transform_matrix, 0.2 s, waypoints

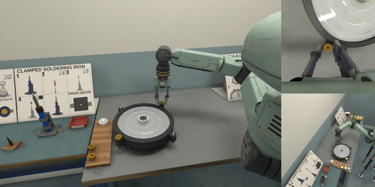R 673 137 101, 0 0 -100, 29 96 0, 32. Base. Camera 51 324 493, 88 -11 -47, -14 -99 -4
matrix: -0.956 0.292 -0.001 0.673 0.292 0.956 0.002 0.137 0.001 0.002 -1.000 0.101; gripper: 0.032
base: 0.000 0.000 0.000

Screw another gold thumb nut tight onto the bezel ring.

matrix: -0.985 -0.174 -0.001 0.673 -0.174 0.985 0.001 0.137 0.001 0.002 -1.000 0.101
